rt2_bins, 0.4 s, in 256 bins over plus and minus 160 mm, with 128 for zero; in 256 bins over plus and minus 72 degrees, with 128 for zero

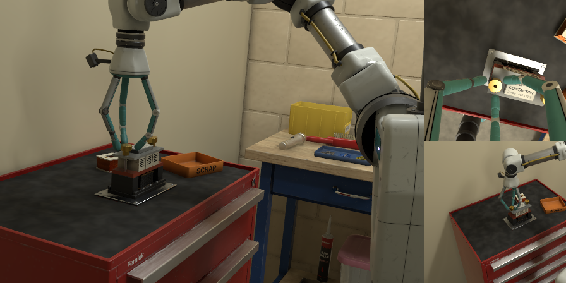R 575 -171 120, 0 0 -100, -44 -90 0, 34, tips 0 -23 200, 20 12 200, -20 12 200. Base. Camera 154 866 392, 22 -95 -22, -97 -24 7

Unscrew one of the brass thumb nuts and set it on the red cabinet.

0 127 129 129 128 128 128 206 128 128 128 128 128 128 128 128 128 128 128 128
